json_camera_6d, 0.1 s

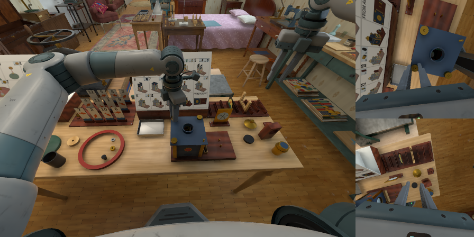R 417 -174 547, 0 65 76, 94 26 -23, 34. L -17 -8 589, 0 64 77, 40 70 -59, 22. Base. Camera 614, 0 -65 -76
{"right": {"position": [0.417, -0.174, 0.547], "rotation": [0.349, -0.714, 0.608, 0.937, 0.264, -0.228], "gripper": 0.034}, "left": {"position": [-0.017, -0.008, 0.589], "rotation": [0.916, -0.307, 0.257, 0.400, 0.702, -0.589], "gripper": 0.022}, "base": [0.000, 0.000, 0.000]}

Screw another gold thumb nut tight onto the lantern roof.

{"right": {"position": [0.417, -0.174, 0.546], "rotation": [0.349, -0.714, 0.607, 0.937, 0.263, -0.229], "gripper": 0.034}, "left": {"position": [-0.017, -0.007, 0.588], "rotation": [0.916, -0.307, 0.258, 0.401, 0.701, -0.590], "gripper": 0.034}, "base": [0.000, 0.000, 0.000]}
